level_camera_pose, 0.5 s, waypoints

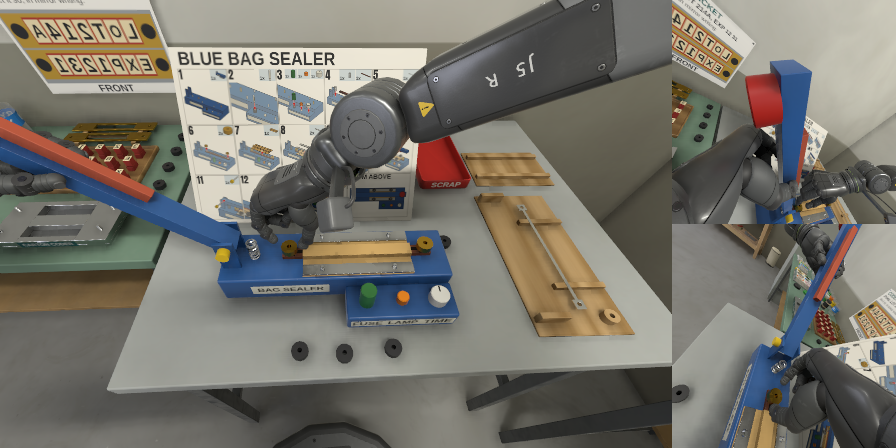R -66 344 255, 0 100 0, -98 0 20, 17, tips 15 24 125, 15 70 125, 6 43 74, -10 40 66, -22 39 60. L -291 204 246, 98 17 4, 4 0 -100, 16, tips 15 -25 124, 15 -66 126, 6 -45 62, -10 -43 55, -22 -41 51. Base. Head -4 40. Camera 447, 1 77 64, 100 -1 0
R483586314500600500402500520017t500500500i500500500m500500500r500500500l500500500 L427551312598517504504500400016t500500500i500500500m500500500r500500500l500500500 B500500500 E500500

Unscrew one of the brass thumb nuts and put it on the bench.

R483590314 L427551312598517504504500400001t502485497i502516496
